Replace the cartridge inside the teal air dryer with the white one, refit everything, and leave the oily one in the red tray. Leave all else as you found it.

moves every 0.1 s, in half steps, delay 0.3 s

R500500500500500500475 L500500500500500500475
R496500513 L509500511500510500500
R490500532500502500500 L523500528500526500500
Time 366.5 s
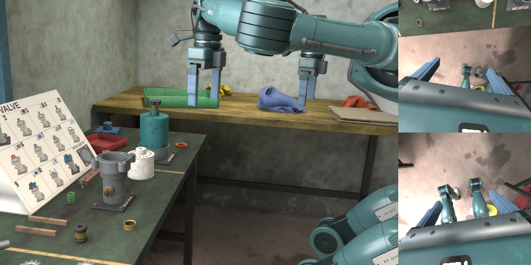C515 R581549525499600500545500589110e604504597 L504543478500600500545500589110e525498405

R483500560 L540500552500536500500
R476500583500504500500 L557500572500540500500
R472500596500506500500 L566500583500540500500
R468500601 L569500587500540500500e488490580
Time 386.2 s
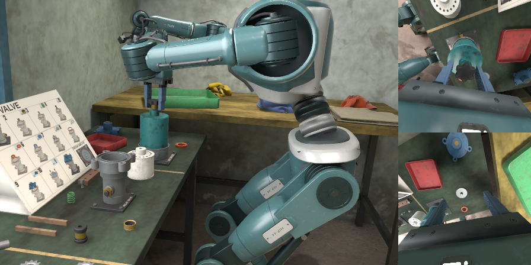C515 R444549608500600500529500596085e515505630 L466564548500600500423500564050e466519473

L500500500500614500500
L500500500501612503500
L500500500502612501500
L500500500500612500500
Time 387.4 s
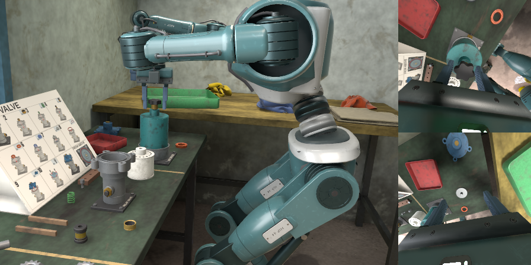C515 R444549608500600500529500596085e515505630 L466564548500600500600500492050e465514472

L500500500502614501500
L500500500502614501500
L500500500499612502500e499490502
L500500500499612502500
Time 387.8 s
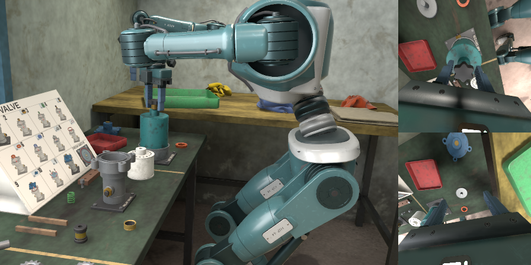C515 R444549608500600500529500596085e515505630 L466564548500600500562500421050e465512472

L499500502500612500500
L500502500500612500500
L500502500500610500500
L500500500502596501500e499492497
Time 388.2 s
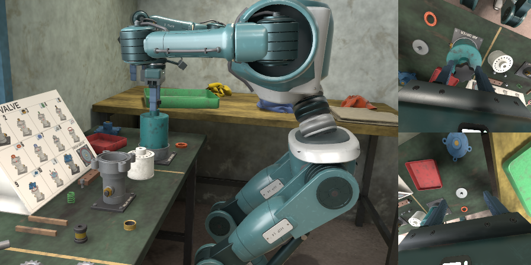C515 R444549608500600500529500596085e515505630 L466564548500600500484500401050e464511472

L500500500502576501482
L500500500500546500500
L500500500500520500500
hold
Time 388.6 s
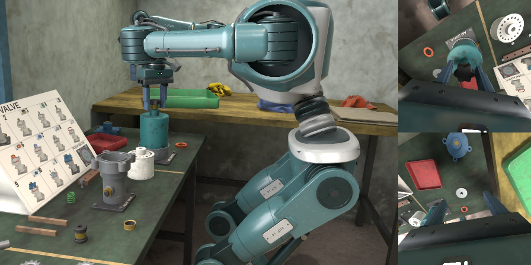C515 R444549608500600500529500596085e515505630 L466564548500600500419500441050e464511472

L500500500500494500500
L500500500500456500500
L500498500500416500500
L500498500500394500500e500502500
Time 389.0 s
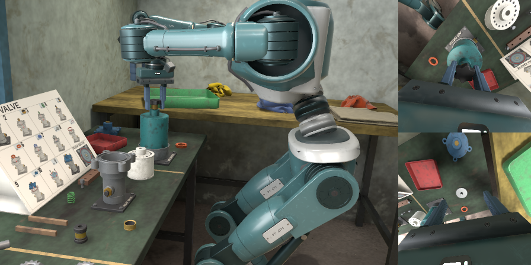C515 R444549608500600500529500596085e515505630 L466564548500600500409500459038e464510472

L500498500500390500500
L500498500500388500500
L498498499501388498500e500502500
L499498497501388498500
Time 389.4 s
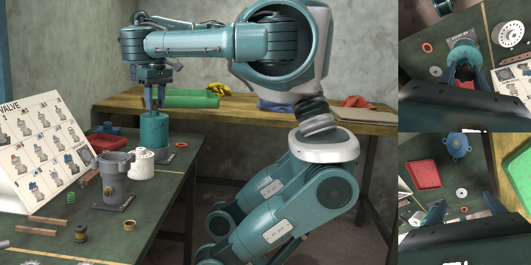C515 R444549608500600500529500596085e515505630 L466564548500600500432500427037e464511472

L499498497501390498500
L499498497501390498500e499502496
L499498497501388498500
L499498496501388498500
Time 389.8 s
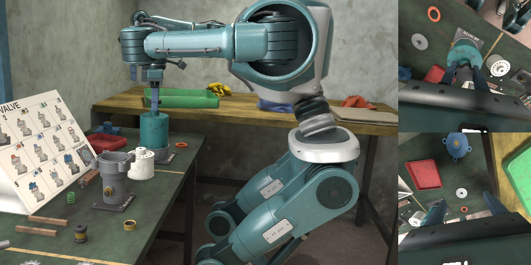C515 R444549609500600500529500596085e515505630 L466564549499600500517500401037e465512473

L499498496501390498500
L499498496501390498500e499504496
L500496494501388498500
L502496494503388499500
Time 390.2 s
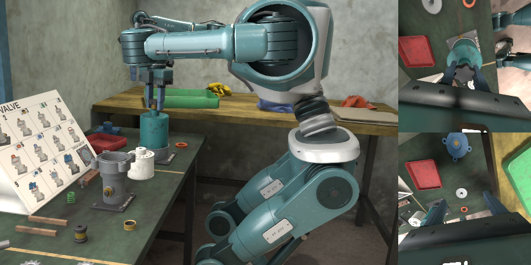C515 R444549609500600500529500596085e515505630 L466564549499600500583501444037e465513473

L502496494503388499500e499506491
L502496494503390499500
L502496494503390499500
L504496495503390499500
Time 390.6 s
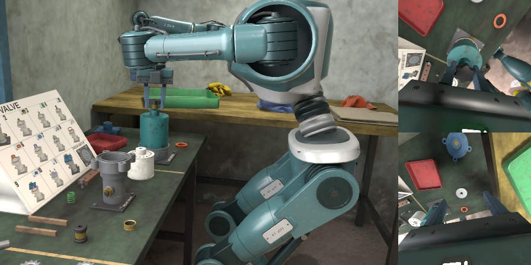C515 R444549609500600500529500596085e515505630 L466564549499600499598501521037e465514473

L504496495503388499500e499506491
L504496495503388499500
L503496497503390499500
L505496497503390499500
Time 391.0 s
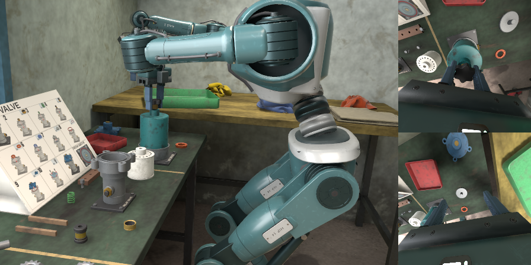C515 R444549609500600500529500596085e515505630 L466564549499600499552501585037e465516473

L505496497503390499500e500508494
L505496497503390499500
L503496499502398501500
L503496499502434501500
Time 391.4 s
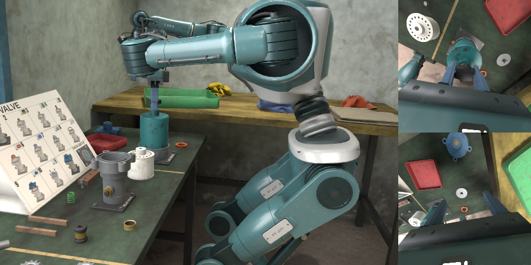C515 R444549608500600500529500596085e515505630 L466564548500600499474501597037e466518473

hold
L503496499502496501500
hold
hold
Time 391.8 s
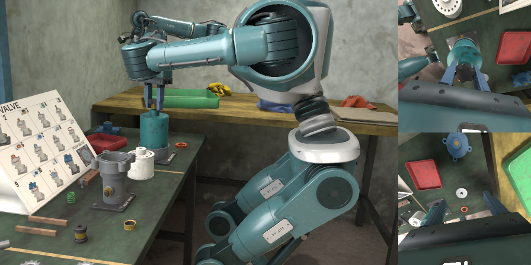C515 R444549608500600500529500596085e515505630 L466564548500600499419501559037e466520473

L500500500500500500500
hold
hold
hold
L503498499502504501513
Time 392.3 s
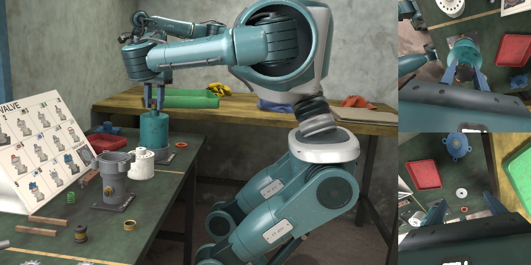C515 R444549608500600500529500596085e515505630 L466564548500600499418501557037e466520473

L503496499
L503496499502504501500
L500498500500512500500
L499500502500550500500
L499500502500588500500
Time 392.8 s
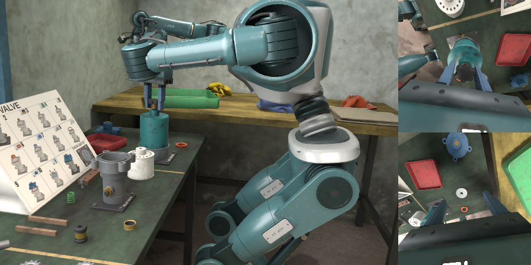C515 R444549608500600500529500596085e515505630 L466564548500600500418500558047e466520473

L500500500502608501500
L500500500501612503500
L500500500499614502500e497484497
L500500500500614500500
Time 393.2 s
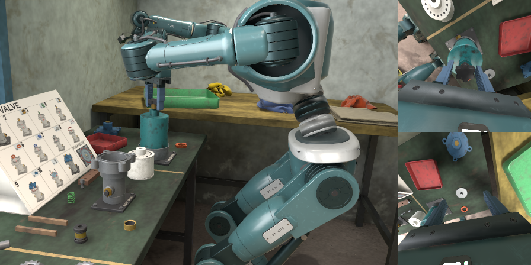C515 R444549608500600500529500596085e515505630 L466564548500600500442500582050e466519473

L500500500500612500500
L500500500499612502500
L502500501499614502500
L502502501500614500500e498488499
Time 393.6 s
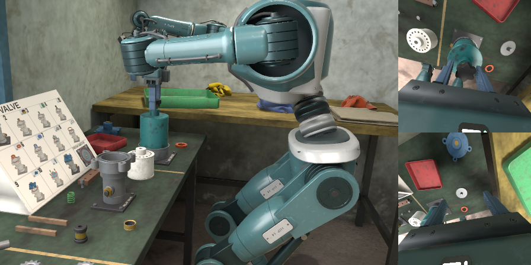C515 R444549608500600500529500596085e515505630 L466564548500600500521500598050e465516473

L500502500500612500500
L498500499500612500500
L500500500500612500500
L500500500500612500500
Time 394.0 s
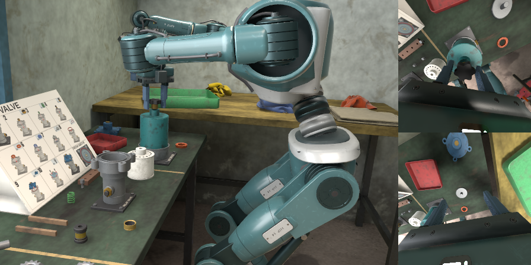C515 R444549608500600500529500596085e515506630 L466564548500600500581500559050e465515473

L500500500501612503500e498486499
L500500500501614503500
L500500500499614502500
L500500500500612500500
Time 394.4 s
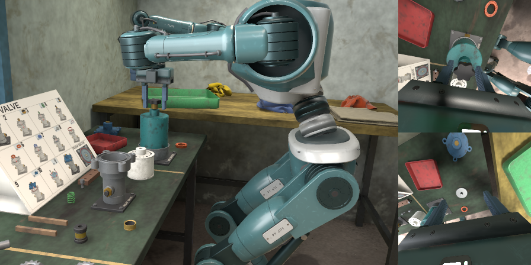C515 R444549608500600500529500596085e515506630 L466564548500600500596500472050e465514472

L500500500500612500500
L500500500500614500500
L500500500500614500500
L500500500502612501500e499492497
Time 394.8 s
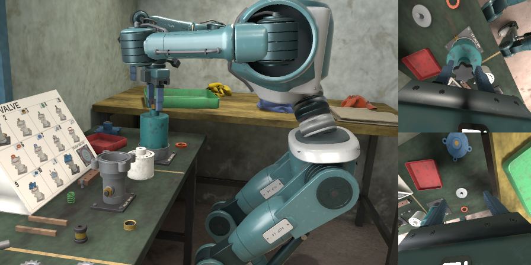C515 R444549608500600500529500596085e515505630 L466564548500600500544500410050e465512472

L500500500502612501500
L500500500499610502500
L500502500499596502500
L500500500500578500482
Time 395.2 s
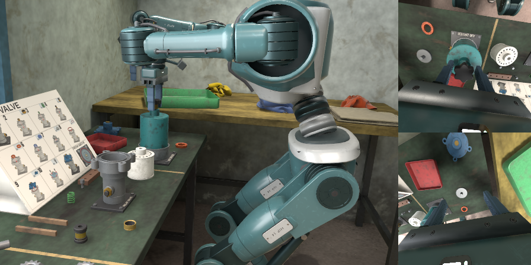C515 R444549608500600500529500596085e515505630 L466564548500600500464500407050e464511472

L500500500500546500500
L500500500500518500500
L500500500500506500500
L500500500500496500500
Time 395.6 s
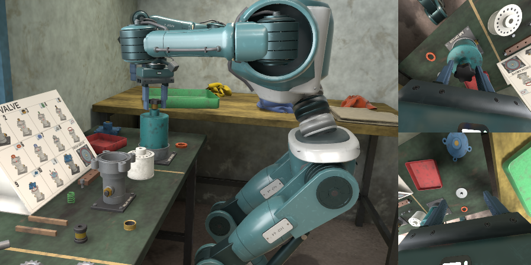C515 R444549608500600500529500596085e515505630 L466564548500600500412500452046e464511472

L500500500500456500500e499496502
L500500500500414500500
L500500500500394500500
L500500500500390500500
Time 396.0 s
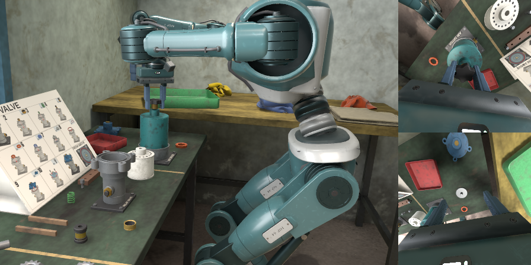C515 R444549608500600500529500596085e515505630 L466564548500600500409500459037e464511472

L498500499500388500500e500498500
L498500499501388498500
L499500497501390498500
L499498497501390498500
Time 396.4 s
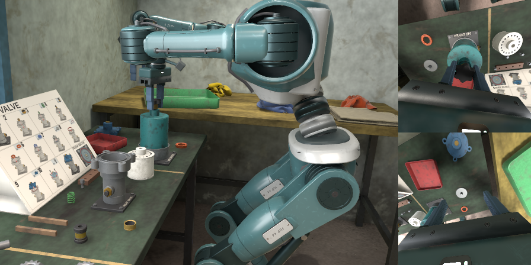C515 R444549608500600500529500596085e515506630 L466564548500600500457500410037e464511472

L499498497501388498500
L499498496501388498500e499504496
L499498496501388498500
L499498496501388498500
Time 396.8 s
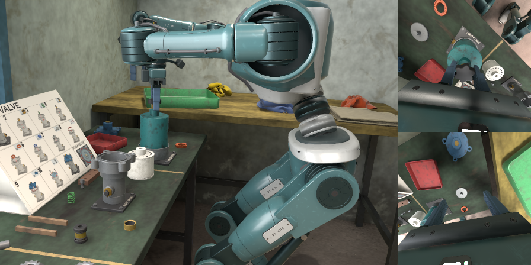C515 R444549609500600500529500596085e515505630 L466564549499600500535500406037e465512473

L499498496501388498500e499504496
L500498494501390498500
L500498494501390498500
L502498494501388498500
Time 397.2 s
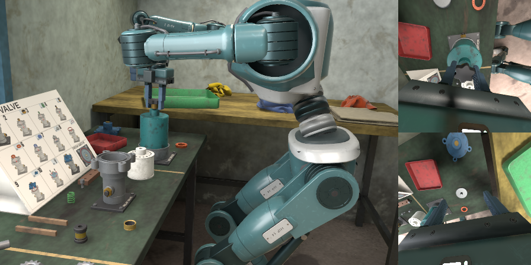C515 R444549609500600500529500596085e515505630 L466564549499600500588501452037e465513473

L502498494503388499500e499506491
L502498494503390499500
L502498494503390499500
L504498495503388499500
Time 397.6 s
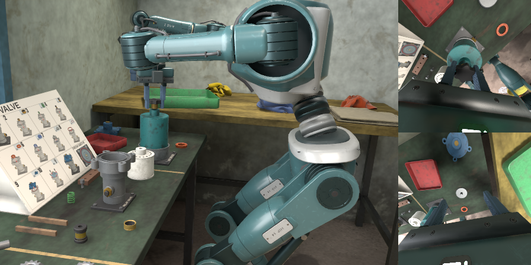C515 R444549609500600500529500596085e515506630 L466564549499600499592501540037e465515473

L504498495503388499500e499506496
L504496495503390499500
L503496497503390499500
L503496497503390499500
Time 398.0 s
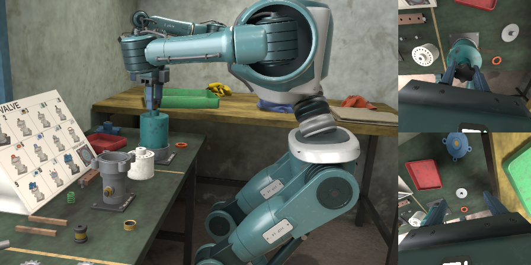C515 R444549609500600500529500596085e515505630 L466564549499600499534501594037e465516473

L503496497503390499500e501510498
L503496499503398499500
L503496499503434499500
hold
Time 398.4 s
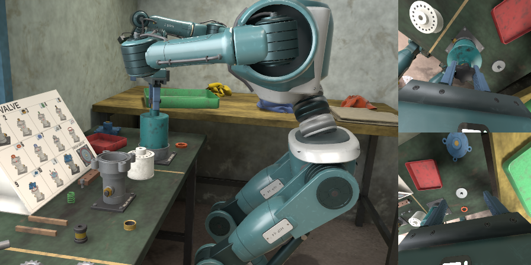C515 R444549608500600500529500596085e515505630 L466564548500600499455501589037e466518473

hold
hold
L500500500500500500500
hold
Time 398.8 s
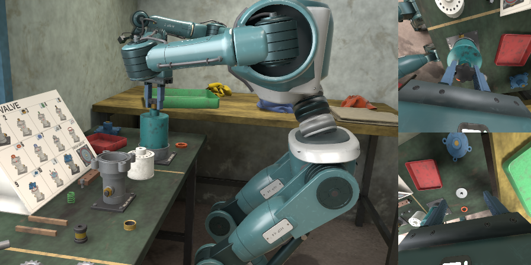C515 R444549608500600500529500596085e515505630 L466564548500600499418500557037e466520473

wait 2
L501498498502502501513
L503496499502504501500
hold
L501500503500512500500
L499500502500548500500
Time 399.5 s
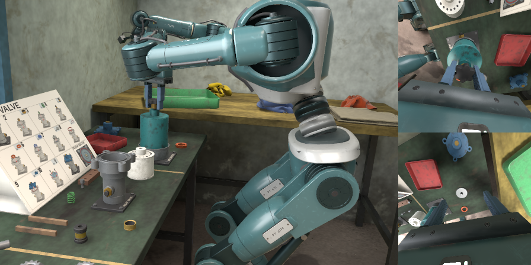C515 R444549608500600500529500596085e515505630 L466564548500600499418500557041e466520473

L500500500500588500500
L500500500500608500500
L500500500500612500500
L500500500500614500500e497486497
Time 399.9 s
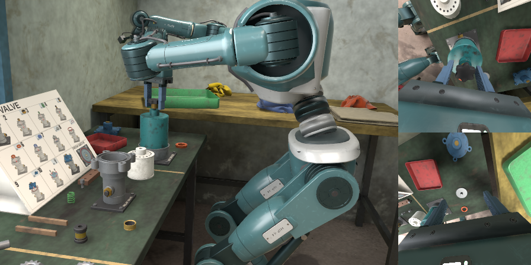C515 R444549608500600500529500596085e515505630 L466563548500600500428500570050e466519473

L500502500500614500500
L500500500500614500500
L500500500500612500500
L500500500502612501500e498490499
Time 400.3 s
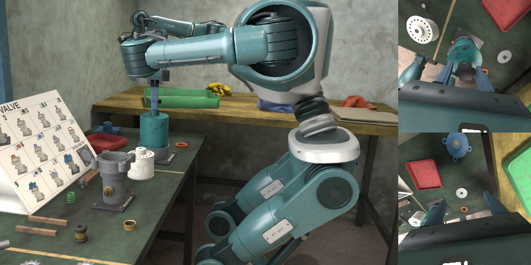C515 R444549608500600500529500596085e515506630 L466563548500600500500500600050e465517473

L500500500502612501500
L500500500501612503500
L500500500499614502500
L500500500499614502500e499490497
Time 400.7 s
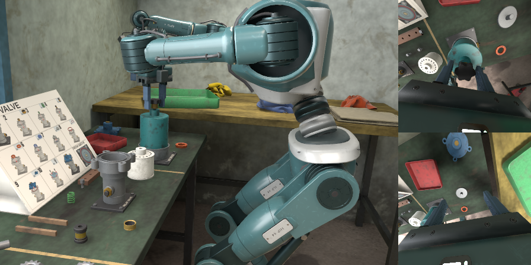C515 R444549608500600500529500596085e515505630 L466564548500600500574500568050e465515473

L500500500500612500500
L500502500500614500500
L500500500500612500500
L500500500501614503500e498486499
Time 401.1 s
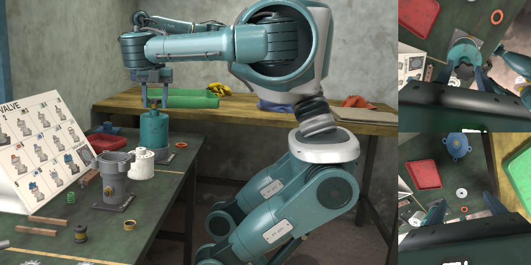C515 R444549608500600500529500596085e515505630 L466563548500600500600500492050e465514472

L500500500501614503500
L500500500499612502500
L500500500500612500500
L500500500500612500500
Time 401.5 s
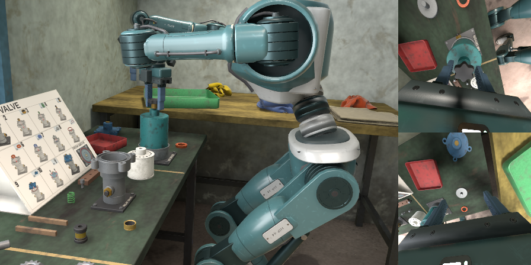C515 R444549608500600500529500596085e515505630 L466564548500600500570500428050e465512472

L500500500500612500500
L500502500500614500500
L500500500502610501500e499492497
L500500500502596501500
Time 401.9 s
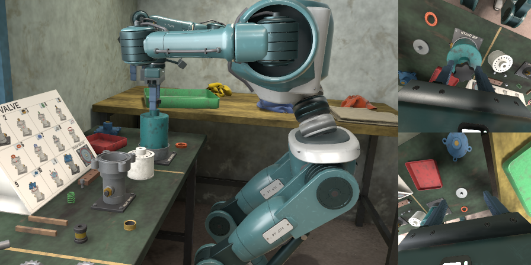C515 R444549608500600500529500596085e515505630 L466564548500600500484500401050e464511472

L500500500499576502482
L500502500499546502500
L500500500500520500500
hold
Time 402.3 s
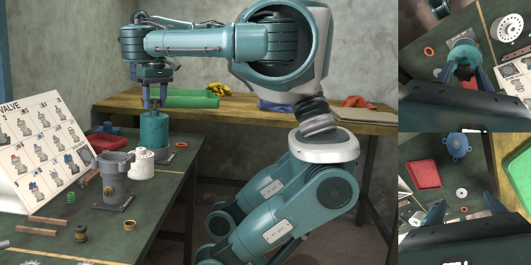C515 R444549608500600500529500596085e515505630 L466564548500600500419500441050e464510472

L500500500500494500500
L500498500500456500500
L500498500501416498500
L500498500501394498500e499500496
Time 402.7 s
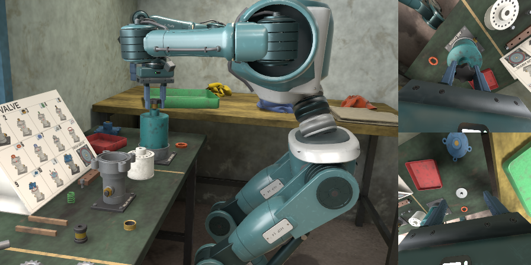C515 R444549608500600500529500596085e515505630 L466564548500600500409500459038e464510472

L500498500501390498500
L499498497501388498500
L499498497501388498500
L499498497501388498500e499502496
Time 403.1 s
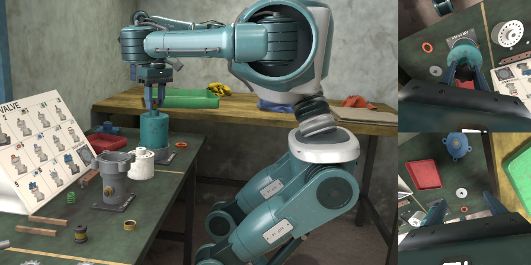C515 R444549608500600500529500596085e515505630 L466564548499600500440500420037e464511472

L499498497501388498500
L499498497501390498500
L499498496501390498500
L499498496503388499500e498500493
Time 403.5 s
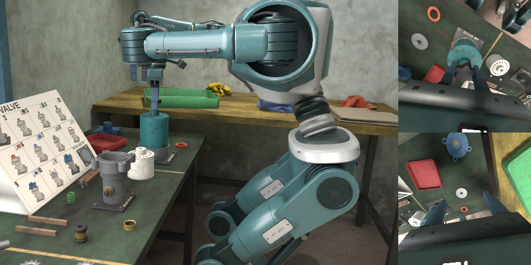C515 R444549609500600500529500596085e515506630 L466564549499600500516500401037e465512473

L499498496503388499500
L499498496503390499500
L499496496503390499500
L499496496503388499500
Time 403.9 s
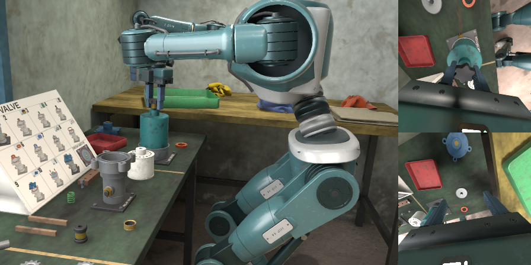C515 R444549609500600500529500596085e515506630 L466564549499600499583500444037e465512473

L500498494499388497500e500504500
L501500496499390497500
L502500494498390499500
L501500496498390499500
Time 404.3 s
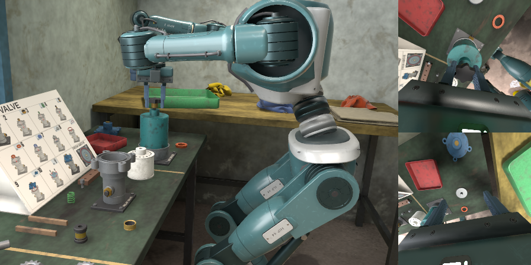C515 R444549608500600500529500596085e515506630 L466563549500600501598500521037e465514473

L501500496499388497500e501506498
L501500496499390497500
L501500496499390497500
L501500496498388499500
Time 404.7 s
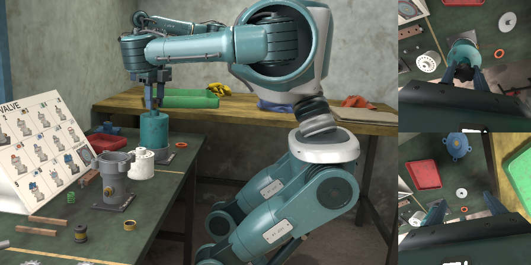C515 R444549608500600500529500596085e515505630 L466563549499600500552500585037e465516473

L501498496500388500500e501508503
L503498499500390500500
L501500498501398498500
L501500498499434497500
